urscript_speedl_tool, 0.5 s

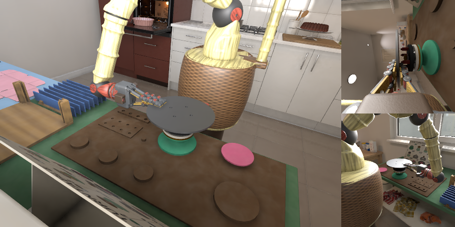R -16 344 607, 89 -3 -46, 3 100 -2, 6. Camera 483, 4 53 85, 100 -7 0

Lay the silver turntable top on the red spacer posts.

speedl(in_tool([-0.001, 0.004, 0.004, 0.00, 0.00, 0.00]), a=5)
rq_move(254)
